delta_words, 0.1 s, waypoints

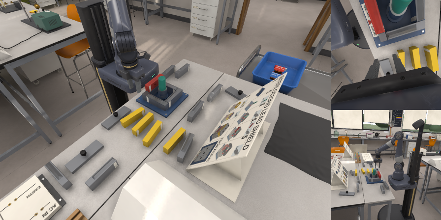R -157 524 655, 1 100 1, 79 0 -61, 40. Base. Camera 644, -2 72 70, 100 3 0

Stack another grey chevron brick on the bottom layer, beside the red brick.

R left 64 down 18 near 128 tipleft 1 B500500500
